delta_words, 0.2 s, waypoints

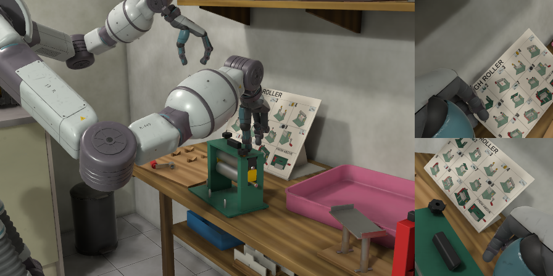R 129 428 1414, -1 100 0, 52 1 86, 27, tips 21 26 153, 22 93 155, 9 55 92. L -53 247 1888, 0 100 0, -97 0 -26, 52, tips 21 -22 153, 30 -94 155, 5 -94 154. Camera 1433, 0 28 96, 100 1 0

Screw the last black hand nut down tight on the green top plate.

R right 5 near 16 tipaway 0 open 7t500492501i500500500m500500501 L right 0 close 1t500500500i500501500m500500500
